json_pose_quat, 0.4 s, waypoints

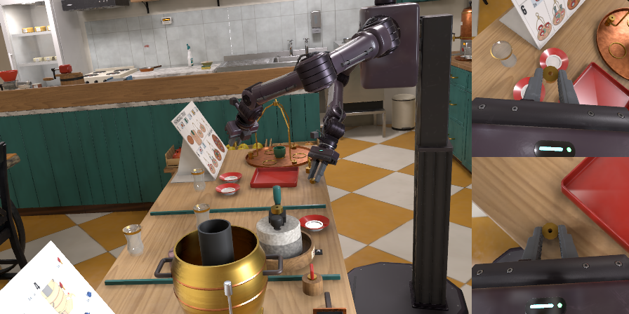R 314 76 20, 35 51 -79, 82 -57 0, 23. L 592 155 191, 49 -51 -71, -72 -70 0, 22. Base. Camera 88 1716 651, 29 -91 -30, -96 -28 -10
{"right": {"position": [0.314, 0.076, 0.020], "rotation": [0.150, -0.837, -0.441, -0.287], "gripper": 0.023}, "left": {"position": [0.592, 0.155, 0.191], "rotation": [0.150, 0.852, -0.358, 0.351], "gripper": 0.022}, "base": [0.000, 0.000, 0.000]}

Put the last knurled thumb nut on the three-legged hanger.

{"right": {"position": [0.314, 0.075, 0.025], "rotation": [0.151, -0.838, -0.436, -0.290], "gripper": 0.013}, "left": {"position": [0.592, 0.155, 0.192], "rotation": [0.149, 0.852, -0.358, 0.351], "gripper": 0.013}}
